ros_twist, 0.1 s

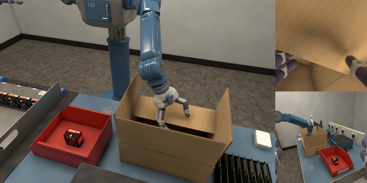R 542 -255 452, 35 93 -6, 93 -36 -3, 126, tips 0 -75 146, 12 74 147, -12 74 147. L 679 545 136, 6 48 -87, -65 68 33, 80, tips 0 49 145, 12 -48 147, -12 -48 147. Camera 1211 546 690, -75 -22 -63, -29 96 0

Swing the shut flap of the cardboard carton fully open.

right_twist: {linear: {x: 0.000, y: 0.000, z: 0.000}, angular: {x: 0.00, y: 0.00, z: 0.00}}
right_gripper: {position: 0.126}
right_thumb: {thumb_x: 0.000, thumb_y: 0.000, thumb_z: 0.000}
right_index: {index_x: 0.000, index_y: 0.000, index_z: 0.000}
right_middle: {middle_x: 0.000, middle_y: 0.000, middle_z: 0.000}
left_twist: {linear: {x: -0.014, y: -0.001, z: -0.009}, angular: {x: 0.00, y: 0.00, z: 0.00}}
left_gripper: {position: 0.080}
left_thumb: {thumb_x: 0.000, thumb_y: 0.000, thumb_z: 0.000}
left_index: {index_x: 0.000, index_y: 0.000, index_z: 0.000}
left_middle: {middle_x: 0.000, middle_y: 0.000, middle_z: 0.000}
